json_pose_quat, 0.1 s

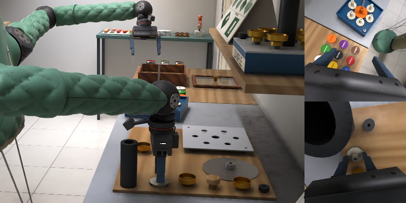R 682 -346 40, 1 0 -100, -13 99 0, 44. L 571 606 201, 12 -47 -87, -97 -25 0, 110. Base. Camera 712 -1442 547, -5 96 -27, 100 6 3
{"right": {"position": [0.682, -0.346, 0.040], "rotation": [0.003, -0.065, 0.998, -0.001], "gripper": 0.044}, "left": {"position": [0.571, 0.606, 0.201], "rotation": [0.153, 0.766, -0.592, 0.198], "gripper": 0.110}, "base": [0.000, 0.000, 0.000]}

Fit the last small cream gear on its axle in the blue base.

{"right": {"position": [0.681, -0.345, 0.040], "rotation": [0.002, -0.065, 0.998, 0.001]}}
